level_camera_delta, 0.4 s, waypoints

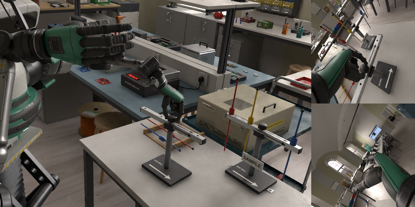R -73 140 653, 86 -15 48, 47 -10 -88, 96, tips 15 -12 123, 21 106 124, 4 106 125, -13 107 122, -28 104 102. L 102 568 1103, -1 100 0, -100 -1 -5, 8, tips 3 -29 124, 27 -61 125, 7 -44 69, -10 -42 62, -21 -40 56. Base. Camera 822, 3 42 91, 100 -7 0

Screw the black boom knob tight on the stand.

R500500500500500500500 L501500501500500500499t493500500i506500500m500500500r500500500l500500500 B500500499
